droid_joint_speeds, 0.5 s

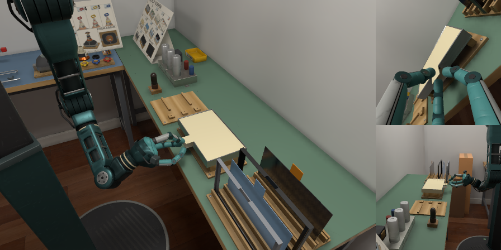R joints 104 -22 85 119 -99 64, 278 -191 70, 93 -32 -17, -15 6 -99, 15, tips 0 -16 152, 15 9 152, -13 8 152. Torso joints 674. Base. Camera -116 -620 643, 54 54 -64, 70 -71 -1

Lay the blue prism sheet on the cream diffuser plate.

[0.09, 0.17, 0.90, -0.66, 0.36, 1.01, 0.90, 0.000, 0.000, 0.000, 0.000, 0.000, 0.000, -0.002, 0.000, 0.002, 0.000, 0.000, 0.000, 0.000]
